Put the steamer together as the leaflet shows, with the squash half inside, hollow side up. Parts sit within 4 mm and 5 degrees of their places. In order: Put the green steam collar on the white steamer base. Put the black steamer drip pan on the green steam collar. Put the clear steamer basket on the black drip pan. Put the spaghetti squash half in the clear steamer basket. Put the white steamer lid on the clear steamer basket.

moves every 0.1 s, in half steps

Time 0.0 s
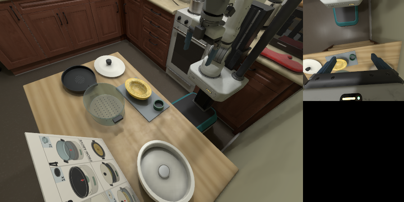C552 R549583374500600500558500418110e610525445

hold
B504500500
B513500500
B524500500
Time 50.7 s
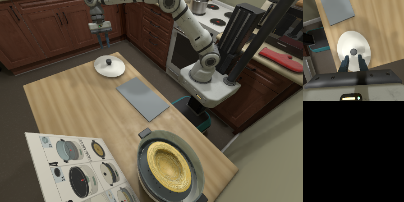C552 R439623440514595471411499455028e523557446

R493508516
R497506507
R498504502
hold
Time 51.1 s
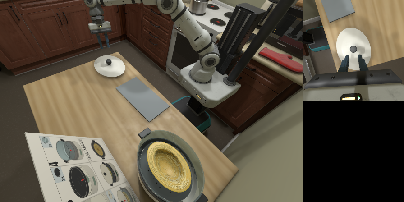C552 R438624442513595471411499455028e522559447

hold
hold
R503518495500500500532
R506540491
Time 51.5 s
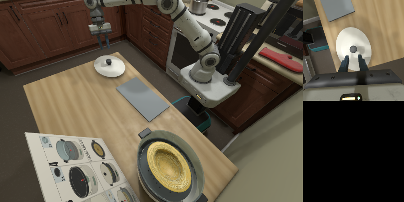C552 R438627442513595471411499455033e522558447

R509554484
R509558482
R511560482
R509558484
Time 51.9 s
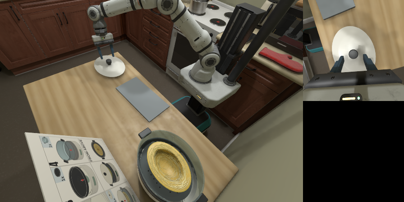C552 R440638438514595472411499455060e522559445

R508546486
R504532491
R503518495
R504512497
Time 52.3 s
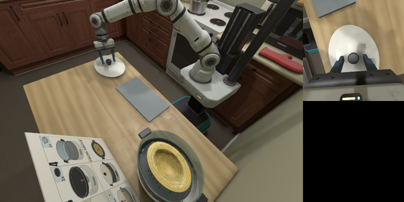C552 R441646436513595472411499455060e521559445

R502506498
R500502498
hold
R500500500
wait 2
R500500500500500500460
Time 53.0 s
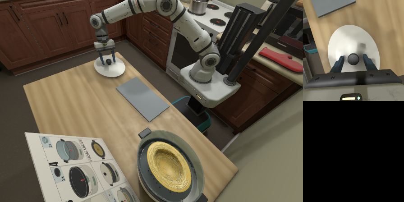C552 R441647436513595472411499455060e521560444

R500500500500500500460
R500500500500500500460
R500500500500500500460
R500500500500500500460
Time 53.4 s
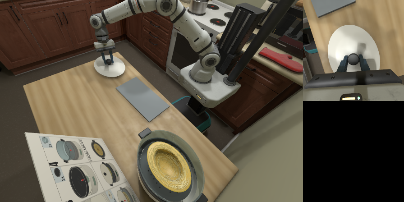C552 R441647436513595472411499455033e520560444

hold
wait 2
R500488500
R500468502
R502452502
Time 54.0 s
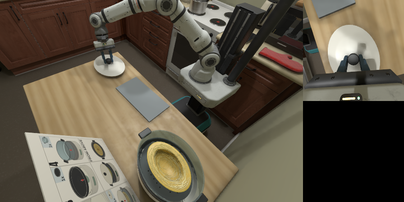C552 R441644436514595472411499455033e521559444

R502450502
R500462500
R500476500
R500488500
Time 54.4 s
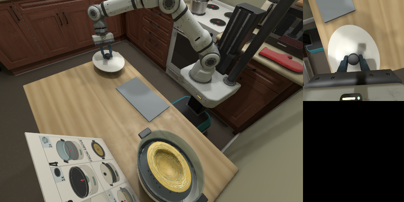C552 R441637436513595472411499455033e523557444

R500492500
hold
hold
hold
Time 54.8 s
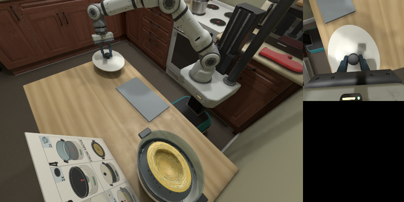C552 R441636436513595472411499455033e523557444

R509480486
R518462466
R531452441
R542456423
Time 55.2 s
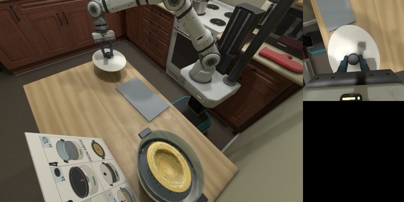C552 R446628427513595472411499455033e527552441

R548458411
R549460409
R549464409
R549466407500502500500
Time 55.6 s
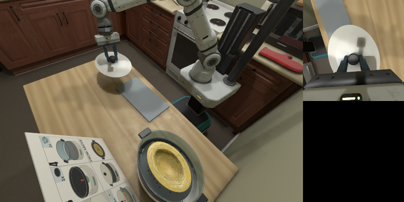C552 R455621409513595472411499455033e538544433

R549466407
R549468409
R548468409
R547468407
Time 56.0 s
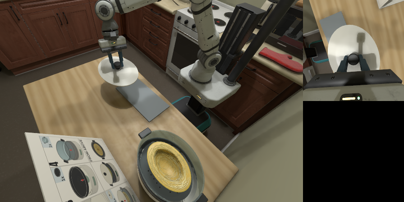C552 R465615389513595472410499456033e546539426

R549468407
R549468407498502498500
R549470407
R547470407
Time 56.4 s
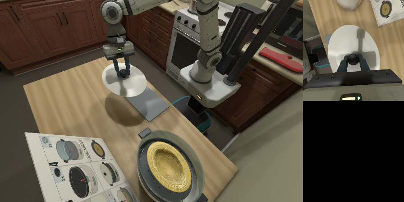C552 R477608365513595471410500457033e553537420

R549468407
R549468409
R549470409500502500500
R547470407
